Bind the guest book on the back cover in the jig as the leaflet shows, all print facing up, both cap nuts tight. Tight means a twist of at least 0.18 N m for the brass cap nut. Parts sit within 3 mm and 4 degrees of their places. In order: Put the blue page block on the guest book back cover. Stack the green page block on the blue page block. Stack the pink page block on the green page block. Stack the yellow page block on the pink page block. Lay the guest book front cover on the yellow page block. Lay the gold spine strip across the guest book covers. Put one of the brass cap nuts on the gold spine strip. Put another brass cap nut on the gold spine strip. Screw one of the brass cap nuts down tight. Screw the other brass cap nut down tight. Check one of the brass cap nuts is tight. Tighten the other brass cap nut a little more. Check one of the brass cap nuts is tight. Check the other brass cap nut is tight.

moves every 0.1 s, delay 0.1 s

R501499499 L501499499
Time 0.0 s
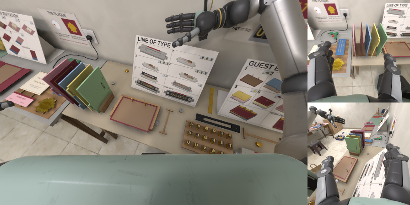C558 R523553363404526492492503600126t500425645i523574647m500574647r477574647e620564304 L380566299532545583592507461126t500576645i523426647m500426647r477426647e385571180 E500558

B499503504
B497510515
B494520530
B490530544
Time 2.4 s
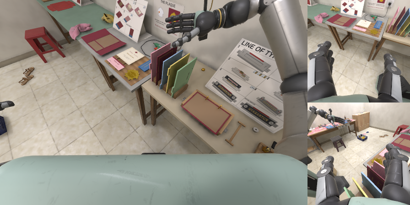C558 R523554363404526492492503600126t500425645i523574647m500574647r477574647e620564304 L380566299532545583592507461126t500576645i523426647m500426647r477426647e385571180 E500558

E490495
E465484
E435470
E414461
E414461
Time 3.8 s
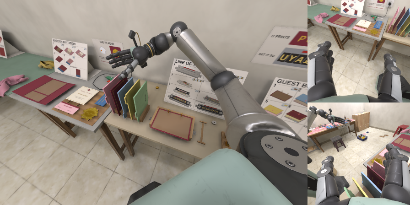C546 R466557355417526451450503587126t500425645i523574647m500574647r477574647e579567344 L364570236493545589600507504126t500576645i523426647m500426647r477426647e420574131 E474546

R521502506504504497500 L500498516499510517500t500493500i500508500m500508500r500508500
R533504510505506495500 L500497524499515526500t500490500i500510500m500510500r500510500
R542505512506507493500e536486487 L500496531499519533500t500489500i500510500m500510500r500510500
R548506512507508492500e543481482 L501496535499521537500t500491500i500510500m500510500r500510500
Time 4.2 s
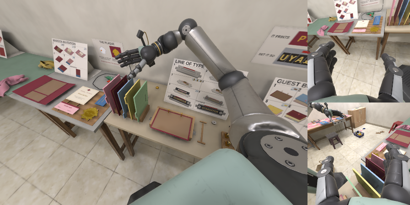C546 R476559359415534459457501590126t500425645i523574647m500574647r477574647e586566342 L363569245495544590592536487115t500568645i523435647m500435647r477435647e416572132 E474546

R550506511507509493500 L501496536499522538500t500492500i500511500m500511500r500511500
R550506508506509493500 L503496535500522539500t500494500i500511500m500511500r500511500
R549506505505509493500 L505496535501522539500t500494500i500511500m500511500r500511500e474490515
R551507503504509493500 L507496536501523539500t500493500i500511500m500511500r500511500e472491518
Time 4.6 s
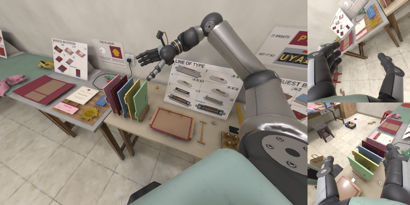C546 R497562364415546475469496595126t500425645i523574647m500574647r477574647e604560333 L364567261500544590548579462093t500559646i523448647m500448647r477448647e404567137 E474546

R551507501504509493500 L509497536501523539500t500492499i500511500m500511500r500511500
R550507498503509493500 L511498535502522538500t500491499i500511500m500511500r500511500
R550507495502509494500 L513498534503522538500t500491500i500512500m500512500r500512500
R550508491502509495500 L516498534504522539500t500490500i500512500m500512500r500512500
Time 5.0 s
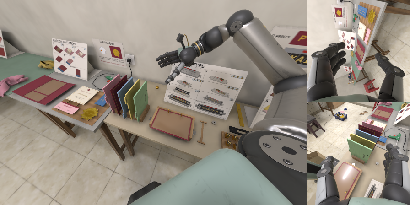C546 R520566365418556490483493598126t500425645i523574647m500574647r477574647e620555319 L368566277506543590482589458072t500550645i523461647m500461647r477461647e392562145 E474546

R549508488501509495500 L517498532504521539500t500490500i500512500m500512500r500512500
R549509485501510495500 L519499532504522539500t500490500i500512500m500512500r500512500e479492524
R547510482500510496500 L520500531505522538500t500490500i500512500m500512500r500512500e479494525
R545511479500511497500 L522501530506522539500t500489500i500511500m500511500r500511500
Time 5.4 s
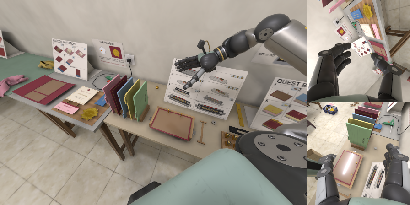C546 R544571359422562504499492600126t500425645i523574647m500574647r477574647e637541289 L377566294511542590420557484045t500539645i523477647m500477647r477477647e380556157 E474546

R543512476499511498500 L523502529506522539500t500488500i500506500m500506500r500506500
R541513471498511499500 L525503528506522539500t500488500i500504500m500504500r500504500
R539514468498511500500e504497437 L526503527507522539500t500487500
R534515465498512501500 L528504524507521539500t500493500
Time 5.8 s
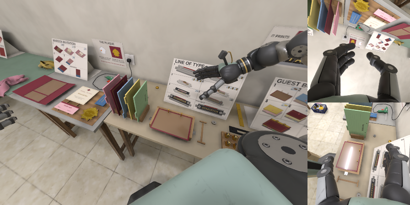C546 R560576349425564515514494599126t500425645i523574647m500574647r477574647e641536267 L386568305516542590401509513027t500528645i523483647m500483647r477483647e375554165 E474546

R529516462497512502500 L528504522508521538500t500493497i500505498m500505498r500505498
R523518461497511502500 L529505521508521538500t500498500i500501500m500501500r500501500
R517519464497510503500e488516448 L531507521508522539500t500496500
R510519477498506502500e494522469 L531508518509522538500t500494498i500502499m500502499r500502499
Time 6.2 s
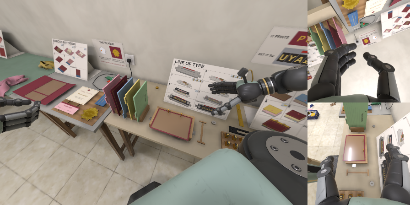C546 R571584334426562526532498595126t500425645i523574647m500574647r477574647e639538239 L399570316520542589422452540018t500521644i523485646m500485646r477485646e369551178 E474546

R505518491499502501500e499516490 L531508517509522538500t500500501i500499500m500499500r500499500
R502511498 L532509516510521539500t500499500i500499500m500499500r500499500
R500504500 L533510514510522539500t500500501
L532511511510521538500
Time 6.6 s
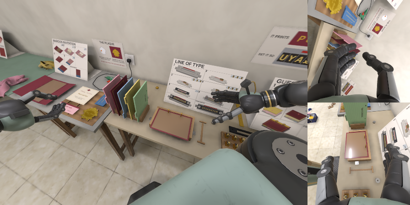C546 R573590330426561528535500593126t500425645i523574647m500574647r477574647e637545230 L413575323525542587478415547016t500519645i523485646m500485646r477485646e365550190 E474546

L532512509511522538500e496497528
L532513506511522538500e497497525
L532512505511522538500e498497527
L531513503511521537500e499498528
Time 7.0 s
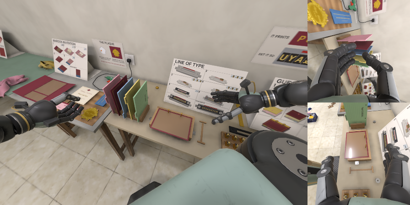C546 R573590330426561528535500594126t500425645i523574647m500574647r477574647e637545231 L428580327528543585543415529016t500518645i523485646m500485646r477485646e363549203 E474546

L529514502512521537500
L529515500512522537500
L529516498512522537500
L529516500512521537500
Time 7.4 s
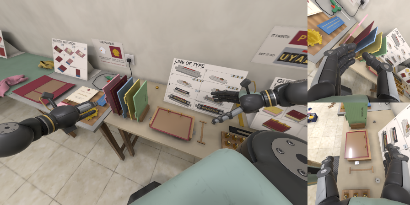C546 R573589330426562528535500594126t500425645i523574647m500574647r477574647e637545231 L441586328531545584587451495016t500518645i523485646m500485646r477485646e363548214 E474546

L529518504512520536500
L527519516509516527500
L522517528505510516500e511504544
L516513528502504507500
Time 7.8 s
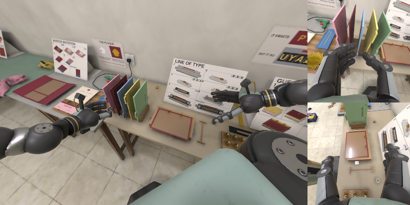C546 R573589330426562528535500594126t500425645i523574647m500574647r477574647e637545231 L453595334532547583594496466016t500518645i523485646m500485646r477484646e365551230 E474546

L509507519501501502500
L504503509
hold
hold
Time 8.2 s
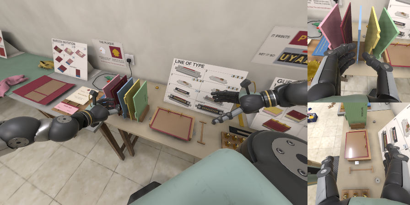C546 R573590329426561528535500594126t500425645i523574647m500574647r477574647e637545230 L456598341532547582593500464016t500518645i523485646m500485646r477484646e368552241 E474546

hold
R500499499 L500499499
hold
L500499498
R500498498 L499498497
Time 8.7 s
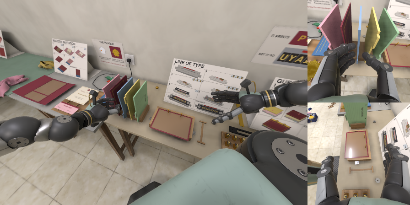C546 R573590329426561528535500594126t500425645i523574647m500574647r477574647e637545230 L456598341532547582593500464016t500518645i523485646m500485646r477484646e368552241 E474546

L499498498
hold
hold
R500500499 L500500499
R500505498e500505499 L500505499e500505501
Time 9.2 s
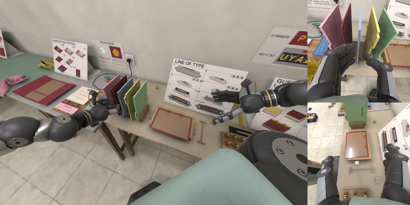C546 R573589329426561528535500594126t500425645i523574647m500574647r477574647e637545230 L456598341532547583593500464016t500518645i523485646m500485646r477484646e368552241 E474546

R499512498e500513499 L500513499e500513500
R499518499e500520500 L499519498e500520500
R500520500e500522500 L499520499e500521500
R500519499e500520500 L500518499e500520500
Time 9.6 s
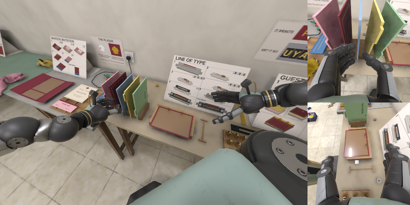C546 R573590329426561528535500594126t500425645i523574647m500574647r477574647e637543230 L456598341532547582593500464016t500518645i523485646m500485646r477484646e368551241 E474546

R500511499e501512500 L500511499
hold
hold
R499499498
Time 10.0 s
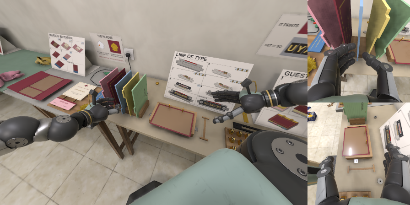C546 R573589329426561528535500594126t500425645i523574647m500574647r477574647e637544230 L456598341532547583593500464016t500518645i523485646m500485646r477484646e368552241 E474546

hold
hold
L502503504
L504507510
L505508514
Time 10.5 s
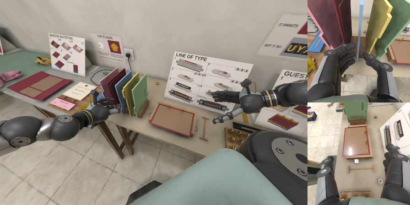C546 R573589329426561528535500594126t500425645i523574647m500574647r477574647e637544230 L457599343532547583593500464016t500518645i523485646m500485646r477484646e369553243 E474546

L506507514
L506505514
L506503514
L506501514
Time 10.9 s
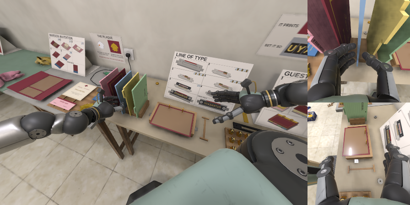C546 R573589329426561528535500594126t500425645i523574647m500574647r477574647e637544230 L459602349532547582593500464016t500518645i523485646m500485646r477484646e371555248 E474546

L504501512
L502501506
hold
hold
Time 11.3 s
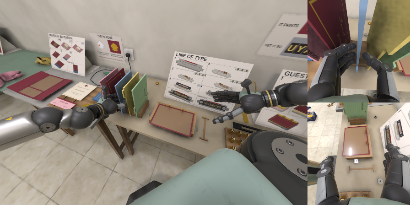C546 R573589329426561528535500594126t500425645i523574647m500574647r477574647e636544230 L461603354532547582593500464016t500518645i523485646m500485646r477484646e374555252 E474546

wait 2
Lt500497500i500503500m500503500r500503500
Lt500495500i500505500m500505500r500505500
hold
Lt500495500i500505500m500505500r500505500
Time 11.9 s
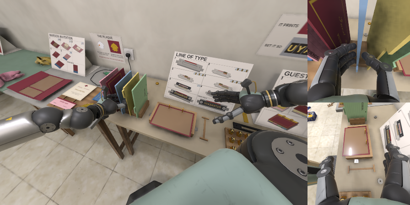C546 R573589329426561528535500594126t500425645i523574647m500574647r477574647e636544230 L461603353532547583593500464010t500515645i523487647m500487647r477487647e374556253 E474546

Lt500495500i500505500m500505500r500505500
Lt500495500i500505500m500505500r500505500
Lt500501500i500502500m500501500r500501500
L500499499t500490496i500504498m500505498r500505498
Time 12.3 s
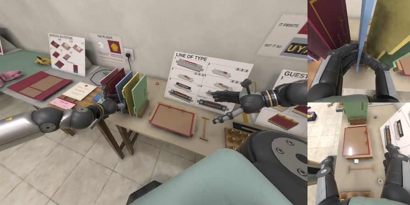C546 R573589329426561528535500594126t500425645i523574647m500574647r477574647e637544230 L461603353531547583593500464003t500512646i523491647m500491647r477491647e374556253 E474546

Lt500481489i500509495m500510495r500510495
Lt500473484i500513493m500514493r500514493
Lt500475485
Li500513494r500514494
hold
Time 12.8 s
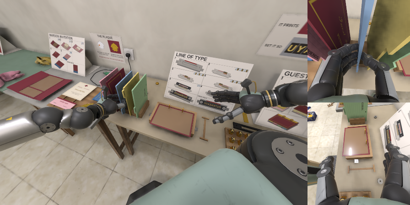C546 R573589329426561528535500594126t500425645i523574647m500574647r477574647e637544230 L461603354531547583593500464000t500510644i523492646m500492646r477492646e374556253 E474546

hold
L500489499500501500500
L500478499
L499470499
L499465499
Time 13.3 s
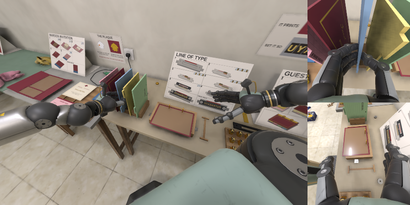C546 R573589329426561528535500594126t500425645i523574647m500574647r477574647e637544230 L461597354532547582593500464000t500510644i523492646m500492646r477492646e374553253 E474546

L500458499
L500450499e503467499
L499446499e504464497
L499446499e504468496
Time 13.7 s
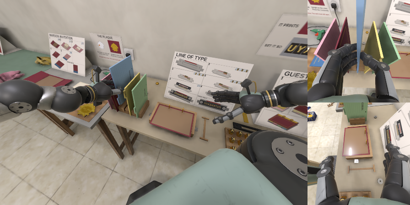C546 R573589329426561528535500594126t500425645i523574647m500574647r477574647e637544230 L461578354532547582593500463000t500510644i523492646m500492646r477492646e375541252 E474546

L499446499e506468496
L499445499500500499500
L500447498
L503448497500500498500
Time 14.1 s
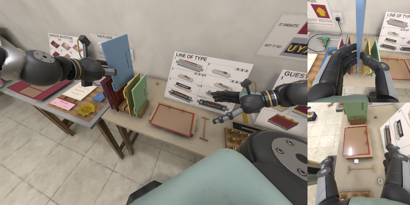C546 R573589329426561528535500594126t500425645i523574647m500574647r477574647e636544230 L461555354533547582593499463000t500510644i523492646m500492646r477492646e377527251 E474546

L512462493497499493500
L522476489495498488500
L529492486493498485500
L530502485492498484500
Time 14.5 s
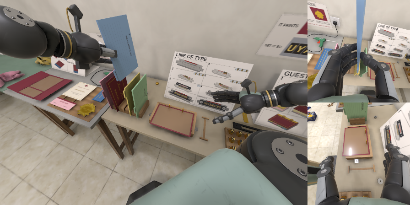C546 R573589329426561528535500594126t500425645i523574647m500574647r477574647e636544230 L470541350538548579592482466000t500510644i523492646m500492646r477492646e381519252 E474546

L530506485492499484500
L530506485493499483500
L530506484493498483500
L530506484493498484500e505505510
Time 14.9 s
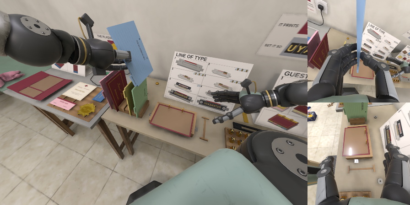C546 R573589329426561528535500594126t500425645i523574647m500574647r477574647e637544230 L483544343548547574585456472000t500510644i523492646m500492646r477492646e383522257 E474546

L530506484493499484500
L530507485492499484500
L529509485492499483500
L528513485492499483500
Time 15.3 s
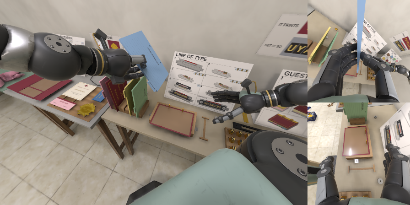C546 R573589329426561528535500594126t500425645i523574647m500574647r477574647e636544230 L495547338557544570574436480000t500510644i523492646m500492646r477492646e385524261 E474546

L525519487493499484500
L524524487493499484500t500477487i500515493m500514493
L521531489492498484500
L519537489492498483500
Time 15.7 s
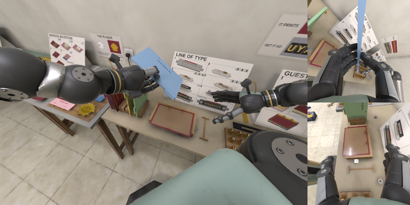C546 R573589329426561528535500594126t500425645i523574647m500574647r477574647e636544230 L507556333565537566557418490000t500510644i523492646m500492646r477492646e387534267 E474546

L518539489493499483500e499553507
L517540490493499484500
L518541490492499484500
L518540489492499484500
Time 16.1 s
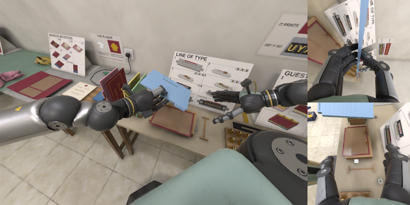C546 R573589329426561528535500594126t500425645i523574647m500574647r477574647e636544230 L516576328572527564532405505000t500510644i523492646m500492646r477492646e388563271 E474546

L517540489493498484500
L517539490493498484500
L513535492495499487500
L509531494497500491500e509536485
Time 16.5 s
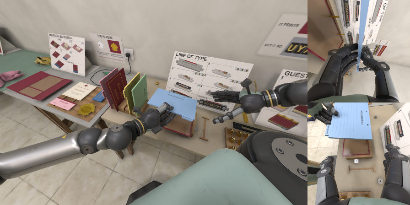C546 R573589329426561528535500594126t500425645i523574647m500574647r477574647e636544230 L523591325575519563512402515000t500510644i523492646m500492646r477492646e392584267 E474546

L504526496e506523488
L501520498500500498500e504515491
L500511498e502507496
Le501503499
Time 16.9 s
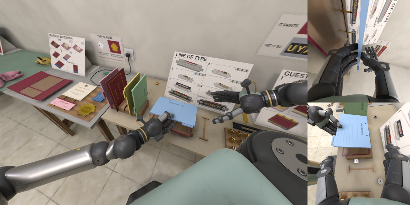C546 R573589329426561528535500594126t500425645i523574647m500574647r477574647e636544230 L524602325576516563506402517000t500510644i523492646m500492646r477492646e394597261 E474546

hold
hold
L499504499500499501500
L499509500
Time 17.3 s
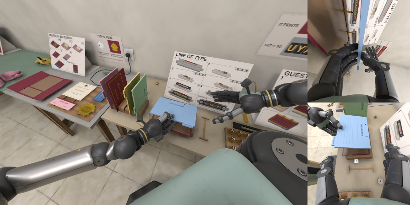C546 R573589329426561528535500594126t500425645i523574647m500574647r477574647e636544230 L524602325576516563506402517000t500510644i523492646m500492646r477492646e394597261 E474546

L500510500500500501500
L500508500500500501500
hold
L500500499
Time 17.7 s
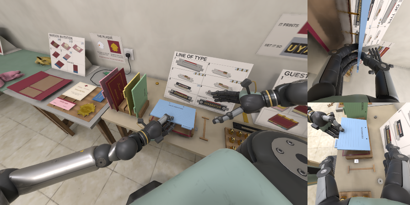C546 R573589329426561528535500594126t500425645i523574647m500574647r477574647e636544230 L524607325575518563508402518000t500510644i523492646m500492646r477492646e395598260 E474546

hold
hold
L499501499501499499500
L499502498
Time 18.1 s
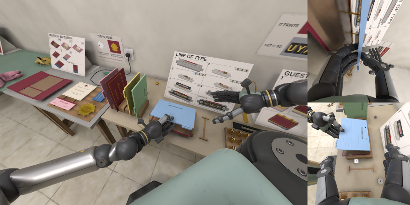C546 R573589329426561528535500594126t500425645i523574647m500574647r477574647e636544230 L524607325575518564508402518000t500510644i523492646m500492646r477492646e395599260 E474546

L500503498
L500503498
L500503498
L500502498
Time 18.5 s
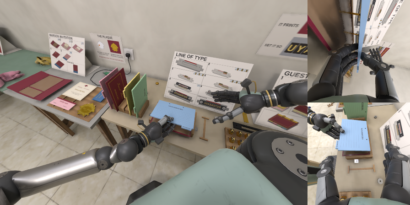C546 R573589329426561528535500594126t500425645i523574647m500574647r477574647e636544230 L525609325575517564507402518000t500510644i523492646m500492646r477492646e396600259 E474546

L499502498
L498502498
L499501499
L501501500
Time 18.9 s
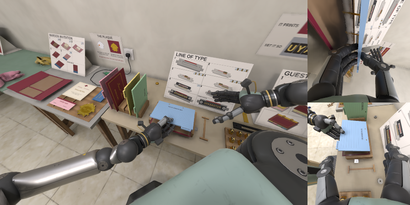C546 R573589329426561528535500594126t500425645i523574647m500574647r477574647e636544230 L524610325575517564507402518000t500510644i523492646m500492646r477492646e396601258 E474546

hold
hold
hold
Lt500488495i500508497m500507497r500507497
Lt500499500i500501500m500501500r500501500
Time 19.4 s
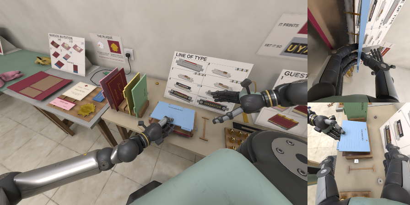C546 R573589329426561528535500594126t500425645i523574647m500574647r477574647e636544230 L525610325575517564507402518000t500510644i523492646m500492646r477492646e396601258 E474546

Lt500501500i500499500m500499500r500499500
hold
Lt500500499i500499499m500499499r500499499
Lt500500499r500499499
Lt500504500i500495500m500495500r500495500
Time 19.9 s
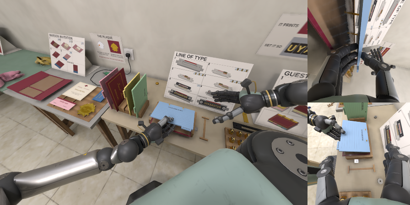C546 R573589329426561528535500594126t500425645i523574647m500574647r477574647e636544230 L525610325575517564507402518005t500512644i523489646m500490646r477490646e396601258 E474546

Lt500507500i500493500m500493500r500492500
Lt500505500r500494500
Li500498500m500498500r500498500
hold
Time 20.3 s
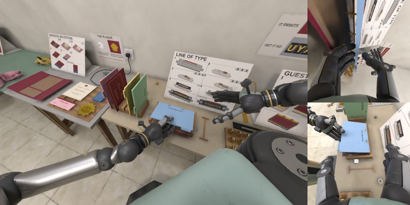C546 R573589329426561528535500594126t500425645i523574647m500574647r477574647e636544230 L525610325575517564507402518016t500517645i523483647m500483646r477483646e396602258 E474546

hold
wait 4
L499500499499500502500
L499502498497500505500
L500504498495501509500i500501500
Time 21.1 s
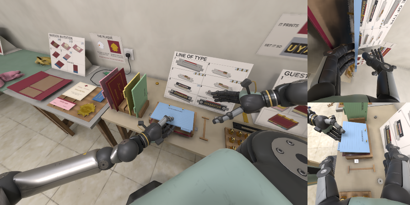C546 R573589329426561528535500594126t500425645i523574647m500574647r477574647e636544230 L524611325574519564509402519017t500518644i523483647m500483646r477484646e396601259 E474546

L500506497493501512500
L499507496492501514500
L498506496491501515500
L497505496492500515500i500502499
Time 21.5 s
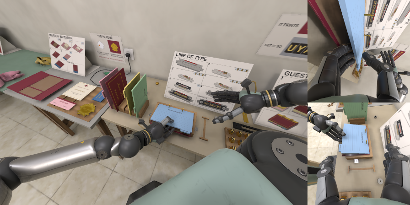C546 R573589329426561528535500594126t500425645i523574647m500574647r477574647e636544230 L524615324569542558530410531017t500518644i523483647m500484646r477484646e397589269 E474546

L497504495493500514500
L496503492495500510500
L494501487497500505500
L493499483
